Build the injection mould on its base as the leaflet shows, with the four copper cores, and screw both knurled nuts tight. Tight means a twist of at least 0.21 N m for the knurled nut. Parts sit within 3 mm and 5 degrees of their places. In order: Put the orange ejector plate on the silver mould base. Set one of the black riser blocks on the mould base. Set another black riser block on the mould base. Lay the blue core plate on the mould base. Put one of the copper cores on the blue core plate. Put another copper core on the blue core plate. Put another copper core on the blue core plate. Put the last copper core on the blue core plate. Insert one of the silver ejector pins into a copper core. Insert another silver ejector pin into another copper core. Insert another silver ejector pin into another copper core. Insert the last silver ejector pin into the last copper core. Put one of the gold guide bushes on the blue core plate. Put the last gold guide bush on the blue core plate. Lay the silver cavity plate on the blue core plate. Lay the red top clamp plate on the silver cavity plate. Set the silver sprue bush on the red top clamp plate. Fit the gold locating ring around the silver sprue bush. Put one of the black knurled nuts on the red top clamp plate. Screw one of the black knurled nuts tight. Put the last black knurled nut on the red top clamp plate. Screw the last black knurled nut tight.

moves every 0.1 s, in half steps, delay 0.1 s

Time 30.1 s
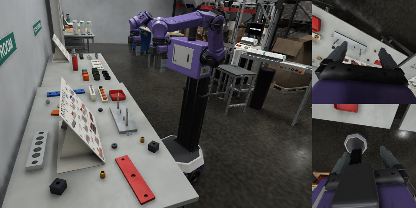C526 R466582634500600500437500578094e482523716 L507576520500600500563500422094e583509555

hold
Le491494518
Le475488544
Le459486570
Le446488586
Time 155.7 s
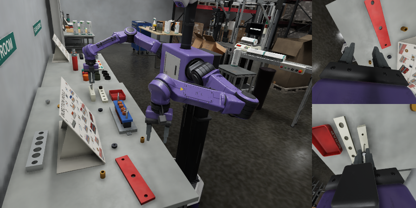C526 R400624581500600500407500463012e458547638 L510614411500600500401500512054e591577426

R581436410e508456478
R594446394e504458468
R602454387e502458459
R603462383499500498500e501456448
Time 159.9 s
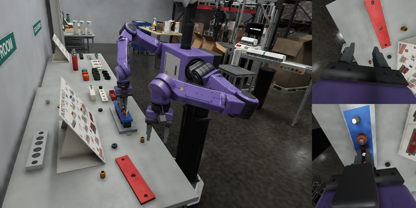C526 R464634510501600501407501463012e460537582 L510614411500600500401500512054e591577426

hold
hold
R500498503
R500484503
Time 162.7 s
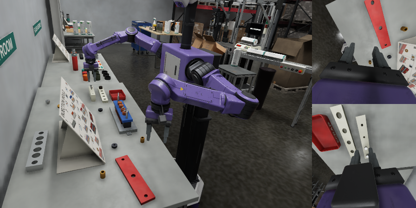C526 R395628592501600500407501463028e459550641 L510614411500600500401500512054e591577426

R497526505500500503500
R498518501
R500512500
R500508500
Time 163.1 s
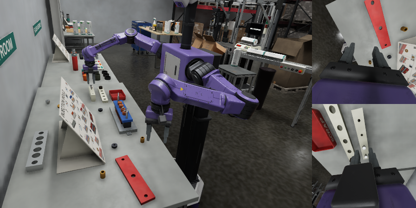C526 R394632593500600500407500463028e458552641 L510614411500600500401500512054e591577426

hold
hold
hold
hold
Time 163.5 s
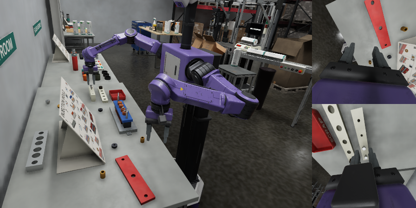C526 R394633593500600500407500463028e458552641 L510614411500600500401500512054e591577426

R500512500
R500524500502500499500
R500534500
R500534500
R499528498
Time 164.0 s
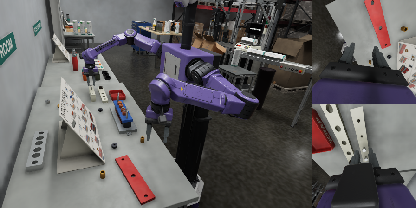C526 R394636593500600500407500463028e457553640 L510614411500600500401500512054e591577426

R502522499
R502516499
R500512500
R500508500
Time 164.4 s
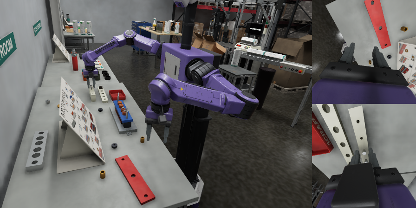C526 R394640593500600500407500463028e457554639 L510614411500600500401500512054e591577426

hold
hold
hold
R500500500500500500472
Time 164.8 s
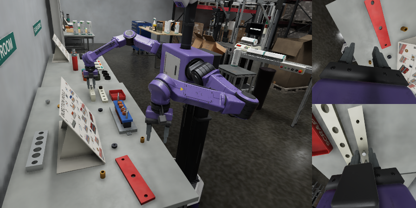C526 R394641593500600500407500463028e457554639 L510614411500600500401500512054e591577426

hold
hold
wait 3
R500484500
R500466500
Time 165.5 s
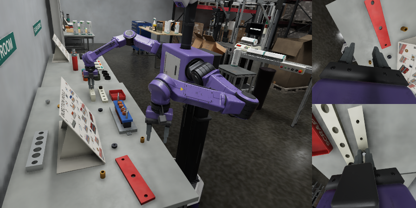C526 R394640593500600500407500463012e457554639 L510614411500600500401500512054e591577426

R500448500
R503436500
R503430500
R505428496e512480511
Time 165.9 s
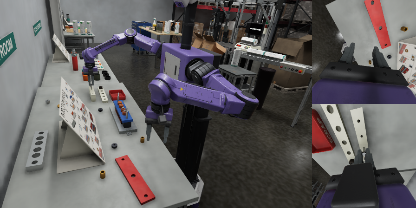C526 R394633593500600500407500463012e458552640 L510614411500600500401500512054e591577426

R517428480
R536428459
R560430432
R579436411
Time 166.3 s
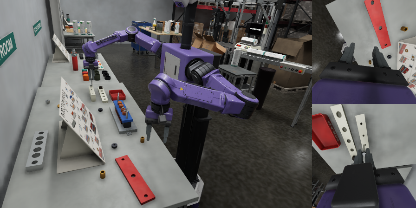C526 R398621588500600500407500463012e460546642 L510614411500600500401500512054e591577426

R594444397
R601452390e505456472
R606460386
R606466384
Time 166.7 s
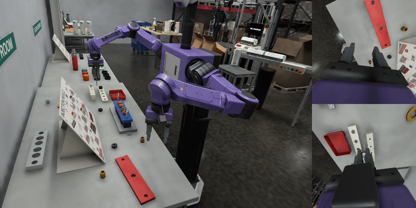C526 R411614574500600501407500463012e461541639 L510614411500600500401500512054e591577426

R608472382
R608476382e499456436
R609480381e498460429
R609484381e500462422
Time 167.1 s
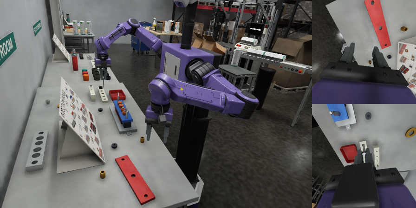C526 R429609554500600501407500463012e461532628 L510614411500600500401500512054e591576426

R609490381e503464412
R608496382e505468405
R609504381e505474400
R606512384e507480396
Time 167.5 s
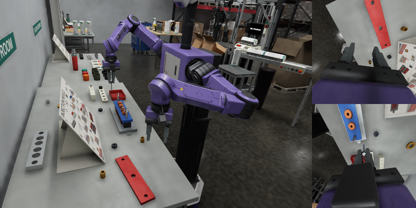C526 R445608537500600501407500463012e462527614 L510614411500600500401500512054e591577426

R594524397e506490401
R578536415e504500414
R552542444
R530542467497500500500
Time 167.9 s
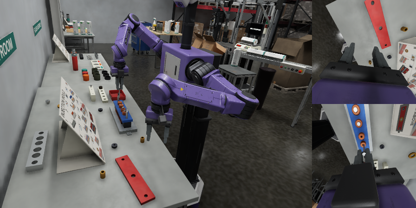C526 R457611523500600501407500463012e463525602 L510614411500600500401500512054e591577426

R511536485
R503528495
R502520499
R502514499
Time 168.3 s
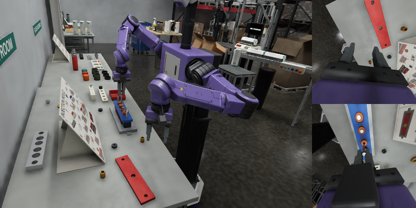C526 R460617521500600500407500463012e462527597 L510614411500600500401500512054e591577426

R500508500
hold
hold
hold
hold
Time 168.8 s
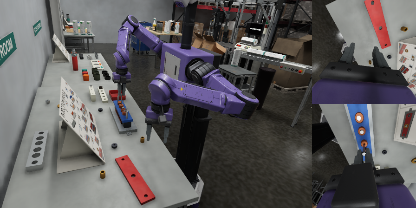C526 R460618521500600500407500463012e462527597 L510614411500600500401500512054e591577426

hold
R500506500
R498514501
R498522501501500502500
R498528501
R500540500
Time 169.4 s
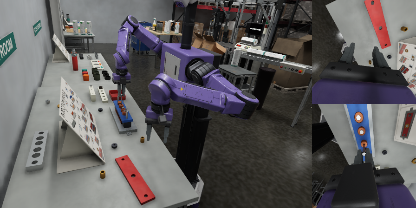C526 R459620521500600500407500463012e461528596 L510614411500600500401500512054e591577426

R500550500
R500556500e486528486
R500554500
R500544500
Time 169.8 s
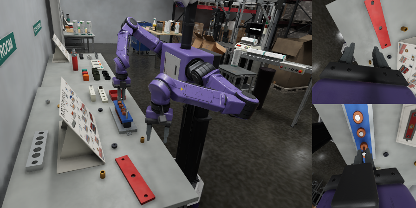C526 R459627521499600501407500463012e460532593 L510614411500600500401500512054e591577426

R500534500
R500524500
R500516500
R500510500
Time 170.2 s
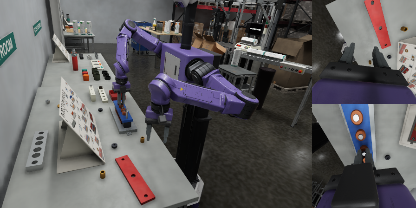C526 R459632521499600501407500463012e459534592 L510614411500600500401500512054e591577426

hold
hold
hold
R501502502500500500516
hold
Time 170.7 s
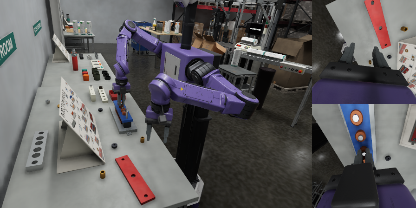C526 R459634521499600501407500463012e459534592 L510614411500600500401500512054e591577426

hold
hold
R498490501
R498472501
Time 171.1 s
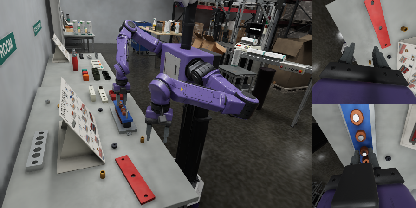C526 R460634521499600501407500463028e459534592 L510614411500600500401500512054e591577426

R498450501
R497430503
R489424515
R473430533e505476556
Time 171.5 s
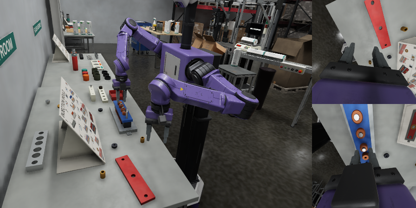C526 R459625521499600500407499463028e461530595 L510614411500600500401500512054e591577426

R452442558e498488577
R430456584e494498596
R415468604e494506606
R405478615
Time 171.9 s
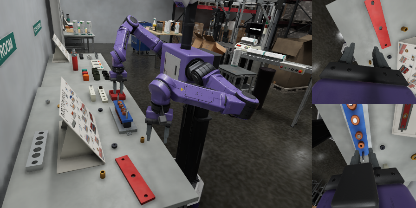C526 R450617531499600500407499463028e460528608 L510614411500600500401500512054e591577426

R404486619
R402494620
R401498618e504532598
R401502618
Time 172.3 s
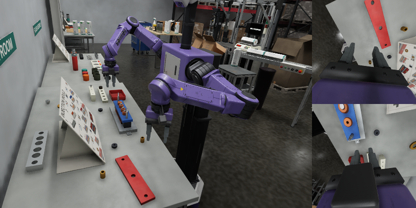C526 R435615549500600500407500463028e460531624 L510614411499600500401500512054e591577426

R399506620
R401510621502500499500
R401514621
R401516621e507544559
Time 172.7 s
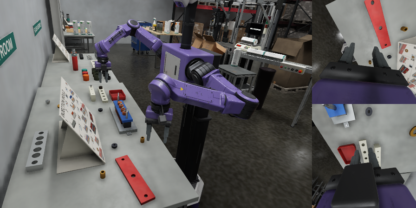C526 R422616565500600500407500463028e461536634 L510614411500600500401500512054e591577426

R402520620
R402524620
R404530619
R404536616
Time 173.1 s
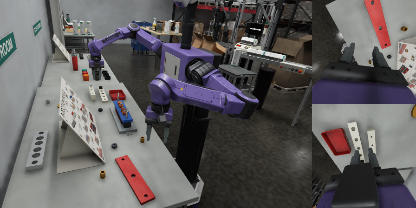C526 R407619583501600500407501463028e462542642 L510614411500600500401500512054e591577426

R412542607
R423550592e488542505
R444552570
R465548545
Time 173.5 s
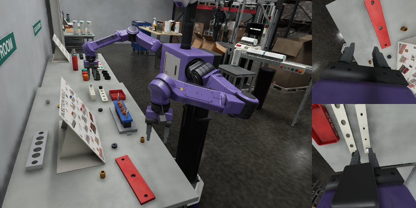C526 R393626600501600500407501463028e460549644 L510614411500600500401500512054e591577426

R482540522
R494530508
R498520501
R499514498
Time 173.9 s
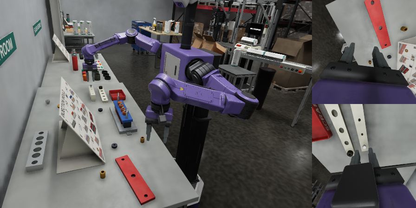C526 R391631602500600500407501463028e460552644 L510614411500600500401500512054e591577426

R497510500
hold
R500502500
hold
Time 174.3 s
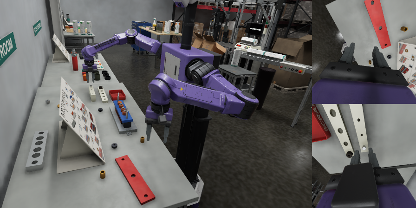C526 R390633602500600500407500463028e459552643 L510614411500600500401500512054e591577426

hold
hold
R500512500
R500524497
R500534497497500500500
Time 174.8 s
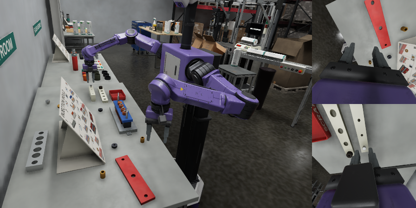C526 R390633602500600500407500463028e459552643 L510614411500600500401500512054e591577426

R500536497
R502530499
R500522500500500500500
R501516502
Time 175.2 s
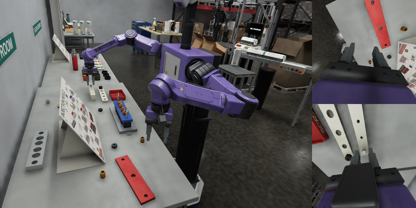C526 R390638602500600499407500463028e458554642 L510614411500600500401500512054e591577426

R500512500
hold
hold
hold
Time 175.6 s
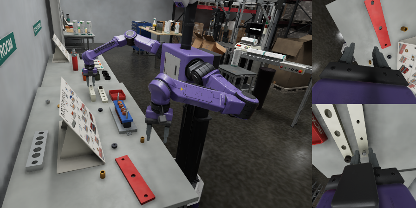C526 R390641602500600500407500463028e458555642 L510614411500600500401500512054e591577426

hold
R500500500500500500472
hold
hold
hold
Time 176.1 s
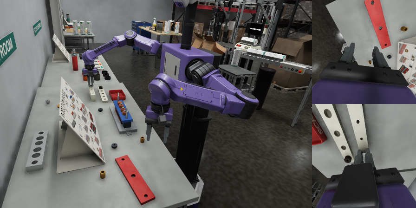C526 R390641602500600500407500463012e458555642 L510614411500600500401500512054e591577426

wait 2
R500484500
R500468500
R500450500
R503440500
